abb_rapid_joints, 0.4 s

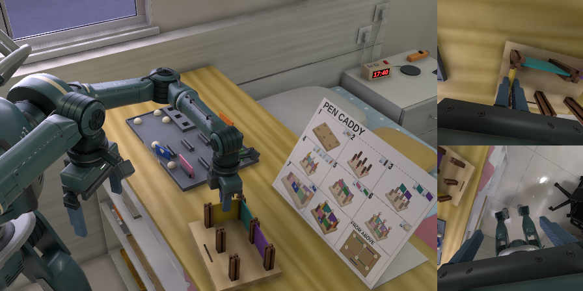R joints 125 21 -89 101 -56 96 -98, 351 -27 332, 0 0 -100, 0 -100 0, 110. L joints 77 58 -79 97 83 -90 80, 473 315 77, 0 0 -100, 67 -75 0, 7. Torso joints 411. Base. Camera 799 -563 980, -29 74 -60, 93 37 1
T_ROB_R: MoveAbsJ [124.5,20.6,-89.1,100.5,-55.7,96.4,-97.8], vmax, fine, tool0;
T_ROB_R: g_MoveTo 110.0;
T_ROB_L: MoveAbsJ [76.6,58.4,-79.5,96.9,83.0,-90.0,79.7], vmax, fine, tool0;
T_ROB_L: g_MoveTo 7.0;
Set_torso [411.3];
Set_base [0.0,0.0,0.0];

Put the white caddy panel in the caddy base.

T_ROB_L: MoveAbsJ [76.7,58.5,-79.3,97.0,83.2,-90.3,79.7], vmax, fine, tool0;
T_ROB_L: g_MoveTo 16.0;
Set_base [-0.1,0.0,0.0];
